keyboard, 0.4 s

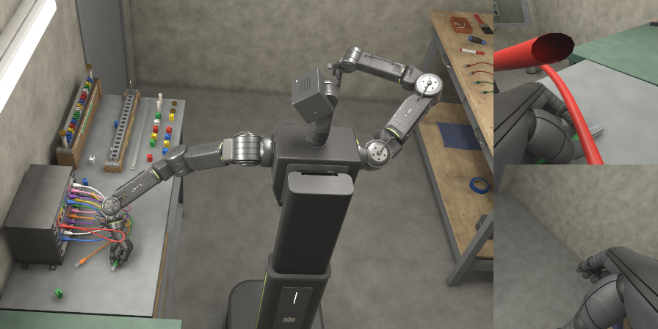R 465 1234 1715, 0 100 0, -2 0 100, 81, tips 13 -10 103, 18 89 104, 3 90 105, -11 90 102, -24 88 86. L -331 1576 1027, -29 77 -57, -89 0 46, 4, tips 13 -27 104, 14 -50 106, 5 -37 57, -8 -34 51, -18 -33 46. Base. Camera 1588, 6 71 70, 100 -8 0

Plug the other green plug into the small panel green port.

L> r32 x4 thumb 1 -9 -4 index 2 8 -4 middle 0 0 -2 ring 0 -1 -3 little 0 -1 -2
